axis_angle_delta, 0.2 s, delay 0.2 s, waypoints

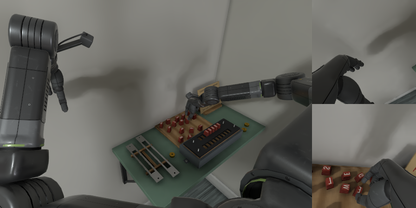R 585 -310 56, 11 23 -97, 89 -45 0, 14, tips 15 26 125, 15 68 126, 6 43 74, -9 40 66, -21 39 59. L 556 287 414, 0 0 -100, -100 0 0, 96, tips 15 12 123, 21 -106 124, 4 -106 125, -13 -107 122, -28 -104 102. Base. Camera 18 349 704, 66 -51 -56, -61 -79 0

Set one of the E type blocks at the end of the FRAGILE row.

right position: 0.0 0.1 -1.0; rotation: -0.77 -0.59 0.24 0.2; gripper: 1.5; thumb: 0.0 0.0 0.0; index: 0.0 0.0 0.0; middle: 0.0 0.0 0.0; little: -0.1 0.1 -0.1
left position: 0.0 -0.1 0.0; rotation: 0.10 0.96 0.25 0.2
base: 0.0 0.0 0.0
